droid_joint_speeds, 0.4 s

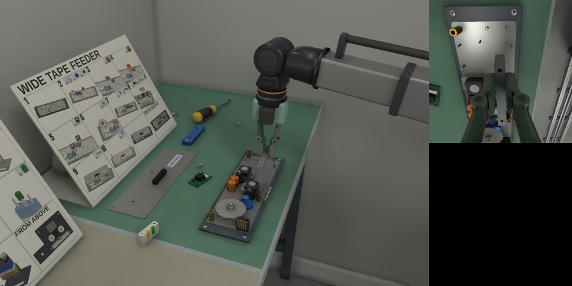R joints 11 94 123 127 0 -94 78, 746 -129 75, 1 0 -100, -100 -2 -1, 11. Torso joints 580. Base. Camera 578 673 561, 30 -81 -50, -94 -35 0

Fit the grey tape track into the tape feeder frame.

[0.02, -0.04, -0.006, -0.006, 0.00, 0.04, -0.01, 0.92, 0.000, 0.000, 0.000, 0.000]
